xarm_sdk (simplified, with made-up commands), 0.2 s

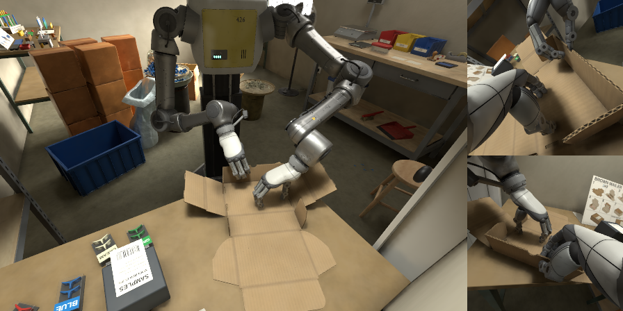R 532 -14 55, 10 34 -93, 99 -9 8, 8, tips 18 43 130, 24 64 131, 7 71 133, -11 75 132. L 644 52 18, 7 -1 -100, 0 100 -1, 66, tips 12 -11 134, 24 -95 135, 6 -92 135, -11 -93 131. Base. Camera 1121 -200 618, -76 18 -63, 20 98 3
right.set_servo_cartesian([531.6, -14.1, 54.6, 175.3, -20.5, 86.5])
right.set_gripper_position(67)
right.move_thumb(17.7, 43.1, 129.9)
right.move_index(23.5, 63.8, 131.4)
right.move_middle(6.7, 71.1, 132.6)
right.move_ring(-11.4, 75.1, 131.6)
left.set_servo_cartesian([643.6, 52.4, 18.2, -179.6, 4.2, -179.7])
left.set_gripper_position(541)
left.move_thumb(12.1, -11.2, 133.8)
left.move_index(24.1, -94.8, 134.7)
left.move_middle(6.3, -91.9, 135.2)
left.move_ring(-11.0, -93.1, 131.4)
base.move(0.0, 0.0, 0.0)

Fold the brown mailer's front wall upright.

right.set_servo_cartesian([537.9, -14.6, 58.0, 178.9, -20.3, 85.2])
right.set_gripper_position(0)
right.move_thumb(16.4, 52.0, 125.8)
right.move_index(23.5, 64.9, 131.5)
right.move_middle(6.7, 71.4, 132.3)
left.set_servo_cartesian([641.3, 54.8, 10.1, -179.7, 3.8, -179.7])
left.set_gripper_position(530)
left.move_thumb(11.1, -11.1, 134.0)
left.move_index(25.0, -92.6, 135.1)
left.move_middle(6.3, -92.1, 135.3)
left.move_ring(-11.0, -93.0, 131.4)
